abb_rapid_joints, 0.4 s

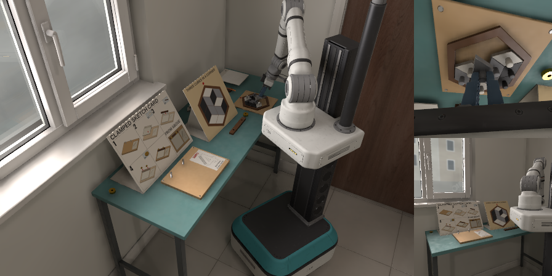R joints 123 56 105 56 25 -130, -156 -483 67, 25 -25 -93, 71 70 1, 10. Torso joints 601. Base. Camera 1081 920 1231, -41 -66 -63, -85 53 -1
MoveAbsJ [122.6,55.9,105.4,56.4,24.7,-130.2], vmax, fine, tool0;
g_MoveTo 10.4;
Set_torso [600.8];
Set_base [0.0,0.0,0.0];

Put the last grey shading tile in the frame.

MoveAbsJ [122.6,58.4,104.3,59.2,23.8,-132.9], vmax, fine, tool0;
g_MoveTo 0.0;
